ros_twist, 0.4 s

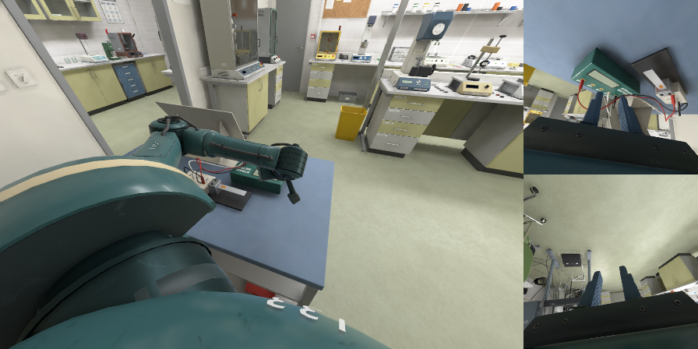R 464 -415 289, 46 -41 -78, 67 75 0, 32. L 423 365 160, 35 60 -72, -86 51 1, 29. Base. Head 46 40. Camera 88 61 536, 53 55 -64, 72 -69 0

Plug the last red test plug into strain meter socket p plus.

finished: true
